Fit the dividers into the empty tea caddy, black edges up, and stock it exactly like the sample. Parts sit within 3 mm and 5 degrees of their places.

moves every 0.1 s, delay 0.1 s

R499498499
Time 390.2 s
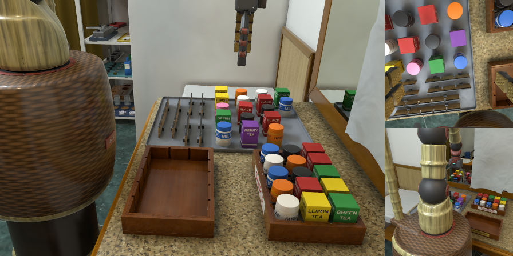C526 R528554467500600499487499401132e453411453

B498502500
B494507500
B489514500
B483521500
B478527500
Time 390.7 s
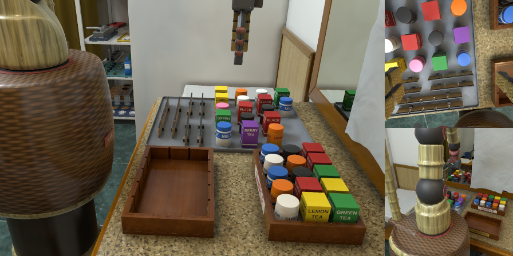C526 R525554471499600500487500401132e451411456

B474532499
B471535499
B469538500
B468539500
B468539500
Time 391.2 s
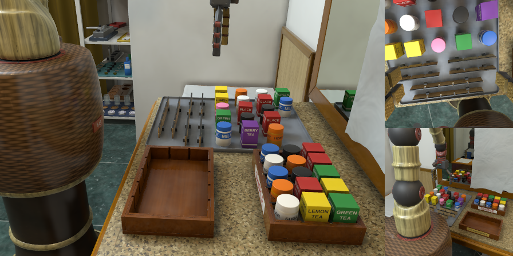C526 R512554492500600499487499401132e439411475

B469537499
B471535499
B475531500
B479525500
B484519500
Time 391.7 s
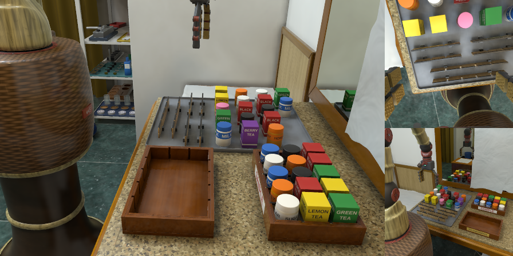C526 R500554512500600499487499401132e426411496

B490512500
B496506500
hold
hold
hold
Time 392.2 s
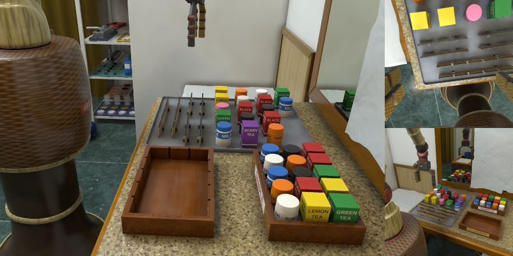C526 R497554516500600499487499401132e422412503

hold
R495502497500506500460
R493506492500513500460
R491508488500517500460
R490509487500518500500
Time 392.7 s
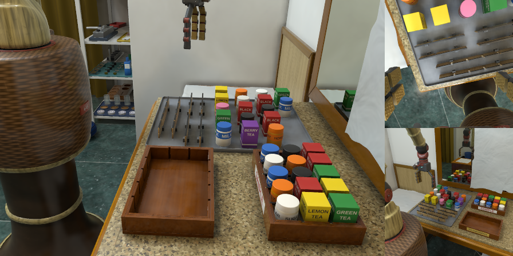C526 R495556515499600499474499403131e422412502

R489510488500518500460
R489509488500519499460
R490509488500519499460
R489510488500518500460
R491510489500518500460
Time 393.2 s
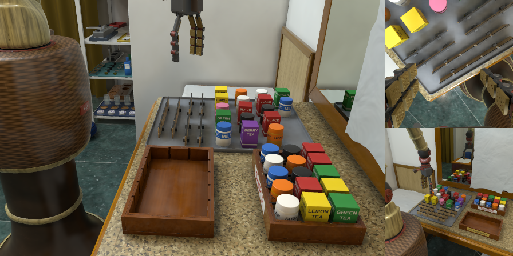C526 R490562508500600500442500418091e422412500

R491511489500519500460
R491512490500519500460
R491513491500519500460
R493513492500519499460
R493514492500518500468
